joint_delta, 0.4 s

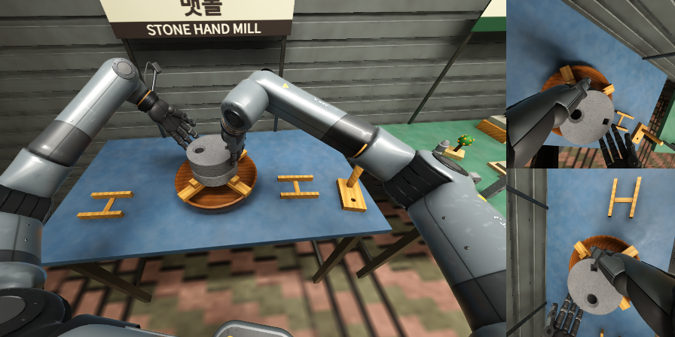R joints 77 25 -53 84 -119 73 -3, 581 186 1049, 46 82 -33, 13 -43 -89, 28, tips 58 103 74, 33 143 97, 6 152 102, -22 144 97. L joints 40 63 -14 91 104 -92 101, 601 254 1048, -12 -95 -28, -33 -23 92, 26, tips 58 -103 74, 33 -139 101, 6 -152 102, -22 -144 97. Torso joints 619. Base. Camera 132 12 1375, 70 10 -71, 14 -99 0

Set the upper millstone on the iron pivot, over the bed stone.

R478498503513474440522484i500500500m500476519r503471522 L485478511497538513505485t500500500i500500499m500525520r503529521 B500500500
